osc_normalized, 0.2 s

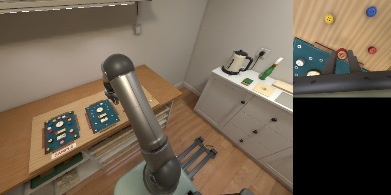R 599 -5 69, 0 0 -100, -84 -54 0, 24. Base. Camera 0 105 699, 58 -39 -72, -56 -83 0

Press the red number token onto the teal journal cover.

[-0.057, 0.057, -0.001, -0.002, -0.003, 0.448, 1.00, 0.000, 0.000, 0.000]
